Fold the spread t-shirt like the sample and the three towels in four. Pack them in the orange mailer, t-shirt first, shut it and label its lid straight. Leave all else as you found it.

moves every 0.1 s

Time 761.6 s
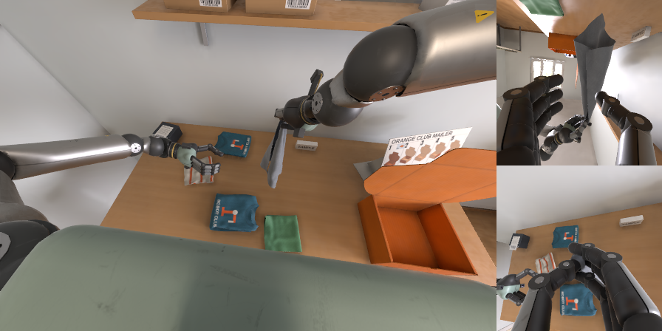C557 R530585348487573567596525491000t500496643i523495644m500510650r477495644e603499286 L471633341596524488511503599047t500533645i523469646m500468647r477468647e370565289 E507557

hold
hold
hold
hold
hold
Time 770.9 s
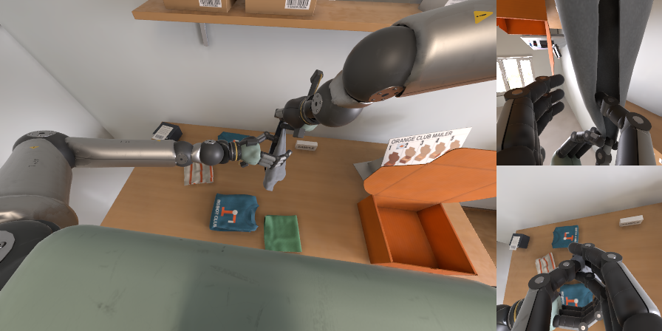C557 R530585348487573567596525491000t500496643i523495644m500510650r477495644e603499286 L529609337596518521481487597043t500532645i523470646m500471647r477470647e387575306 E507557

hold
hold
hold
hold
hold
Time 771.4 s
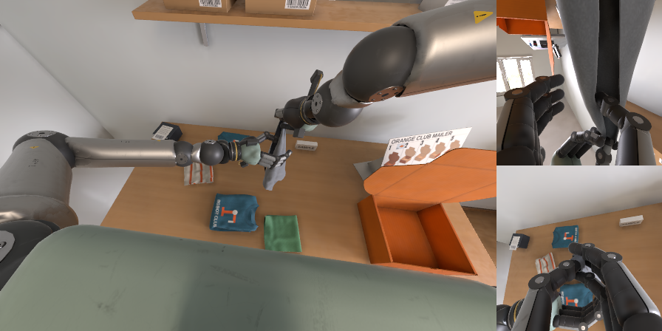C557 R530585348487573567596525491000t500496643i523495644m500510650r477495644e603499286 L529609337596517521481487597043t500532645i523470646m500471647r477470647e387575306 E507557

hold
hold
hold
hold
hold
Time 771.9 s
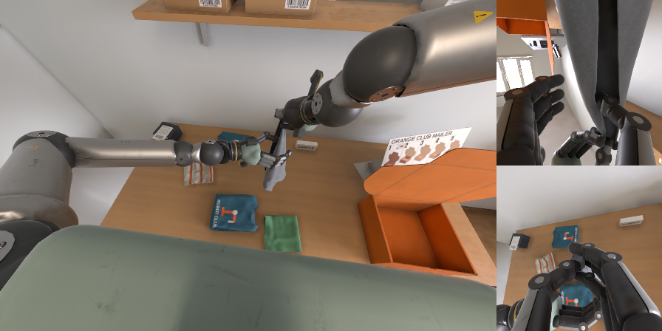C557 R530585348487573567596525491000t500496643i523495644m500510650r477495644e603499286 L529609337596517521481487597043t500532645i523470646m500471647r477470647e387575306 E507557

hold
hold
hold
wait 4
L500500498499503500500
L499502497498506500500
